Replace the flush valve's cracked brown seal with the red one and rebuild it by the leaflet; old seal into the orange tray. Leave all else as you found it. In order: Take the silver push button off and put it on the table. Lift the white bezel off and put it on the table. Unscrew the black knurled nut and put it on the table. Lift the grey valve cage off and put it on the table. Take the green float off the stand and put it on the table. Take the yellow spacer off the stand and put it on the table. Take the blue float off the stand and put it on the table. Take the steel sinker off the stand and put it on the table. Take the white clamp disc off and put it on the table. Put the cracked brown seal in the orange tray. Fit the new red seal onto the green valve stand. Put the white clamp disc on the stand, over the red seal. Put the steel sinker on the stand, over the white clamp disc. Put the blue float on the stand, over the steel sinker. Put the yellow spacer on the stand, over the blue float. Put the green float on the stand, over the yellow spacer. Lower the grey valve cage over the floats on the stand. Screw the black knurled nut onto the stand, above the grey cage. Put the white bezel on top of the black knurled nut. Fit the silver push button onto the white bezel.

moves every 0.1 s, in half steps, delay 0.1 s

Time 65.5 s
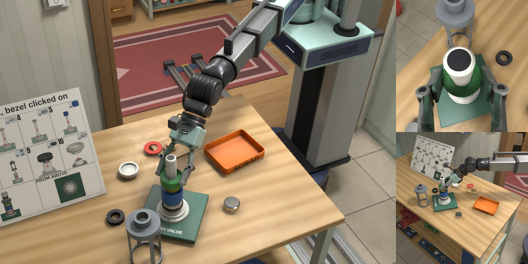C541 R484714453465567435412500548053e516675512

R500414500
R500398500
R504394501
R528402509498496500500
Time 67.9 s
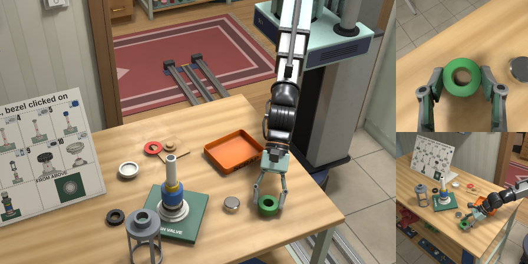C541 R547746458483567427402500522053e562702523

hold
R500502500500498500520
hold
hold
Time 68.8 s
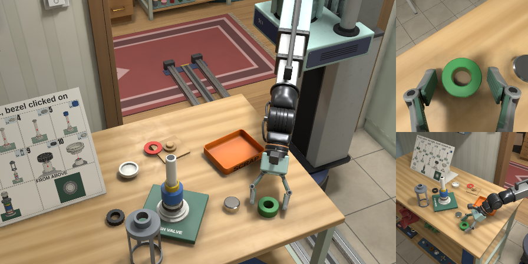C541 R547747458484567427402500521073e562703523

R494458501
R474440505500504500500
R449432510500508500500
R417438516500512500500
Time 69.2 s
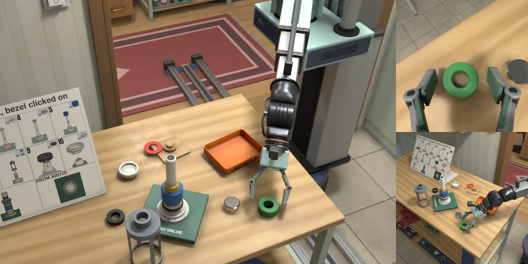C541 R546741458484567427402500522073e561698524

R394448520500516500500
R382456520500518500500
R378460521500518500484
R378460521500518500500
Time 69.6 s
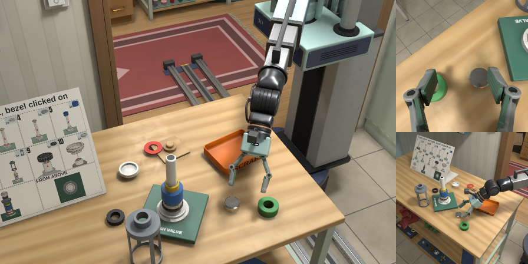C541 R530731461478567429405500530073e550690525

R378460523500520500500
R378460523500520500500
R380462521500518502500
R389466505500516502500
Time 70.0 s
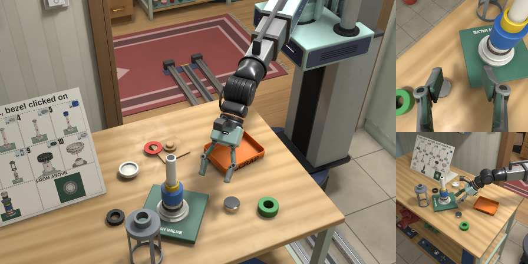C541 R509724465471567432408501540057e536684526

R401472484500512502500
R421484460500508500500
R438492442
R454496439
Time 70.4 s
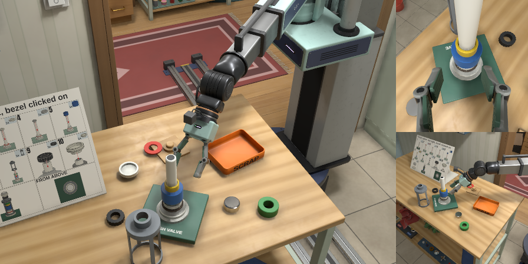C541 R491719463465567434412500547057e523680523

R468498447
R482500467
hold
hold
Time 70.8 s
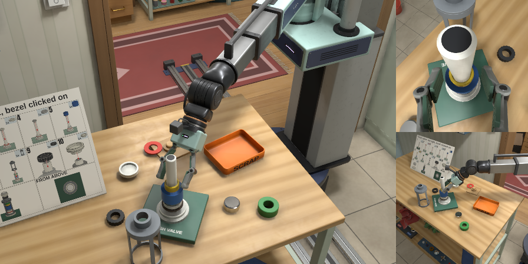C541 R484719454465567435412500547057e516680513

hold
R500500500500500500470
hold
hold
hold
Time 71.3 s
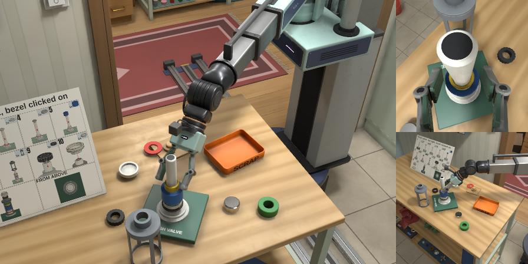C541 R484719454465567435412500547053e516680513

hold
hold
R500496500
R500478500
R500452500
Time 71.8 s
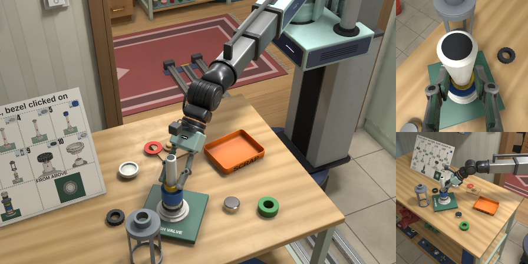C541 R484718454465567435412500547035e516680513

R500420500
R500396500
R500380500
R502376500
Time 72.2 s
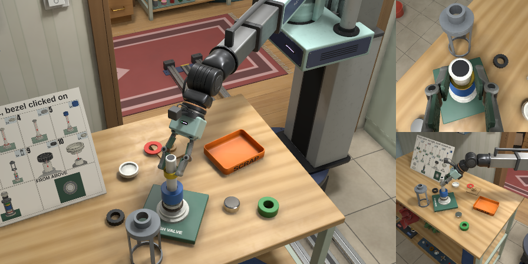C541 R484704454465567435412500548035e516670513

R504388501
R513412504
R530458509498498500500
R550502515
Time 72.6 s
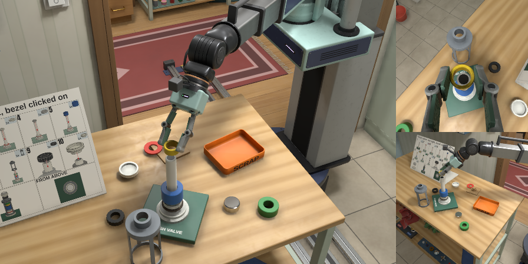C541 R486686454465567435412500547035e517653513

R567542522500496500500
R574570527
R573588533500496500500
R568598538
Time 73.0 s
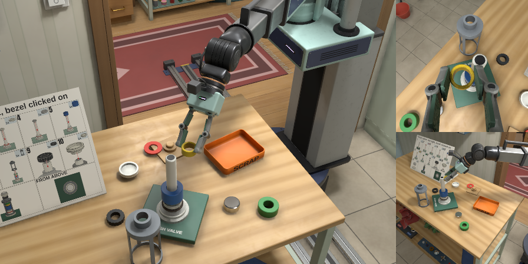C541 R497694458466567434411500546035e525657517

R559604544500496500500
R552606547
R541608553502496500500
R535608556
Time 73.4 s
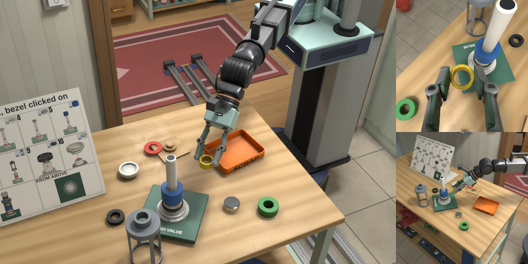C541 R507712465467567433410500544035e535672525

R528608560500496500500
R523608559500496500500
R516608550
R509602537
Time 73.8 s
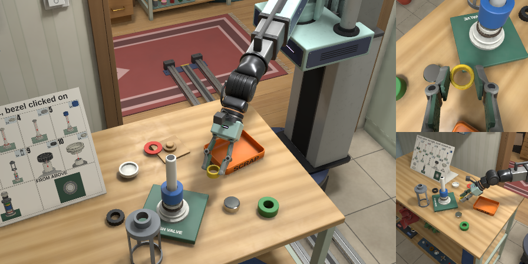C541 R512731475468566432409500542035e539688535

R504586522
R502566510
R501542504
R500522500
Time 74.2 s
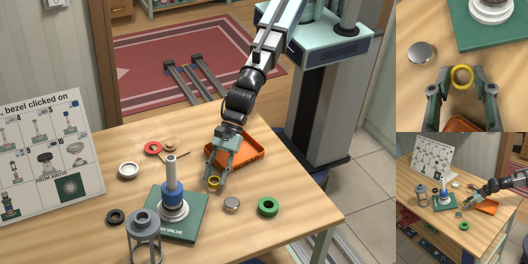C541 R512745479469567432409500542035e540700540

R500508500
hold
hold
R500502500500500500519
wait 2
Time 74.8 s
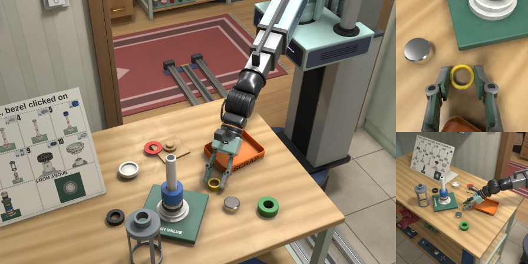C541 R512747479469567432409500542035e540703540

hold
hold
hold
R500488500
R498468498
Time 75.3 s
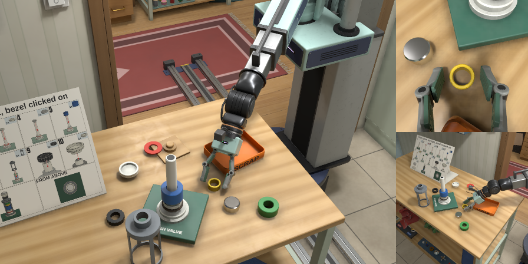C541 R512747479469567432409500542054e540703540

R484446491500500500522
R459434477500504500500
R432432462500506500500
R413436449500508500500
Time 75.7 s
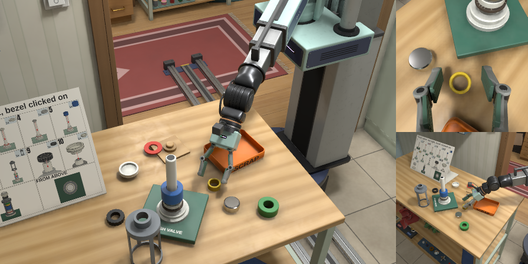C541 R510739478468567433409500542065e538697538

R408446442500508500500
R413460437500508500500
R428474432
R440486428
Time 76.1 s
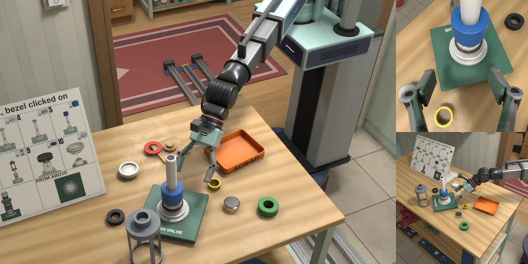C541 R497730470466567434411500546076e526689527

R452494430
R464498438
R475500456
hold
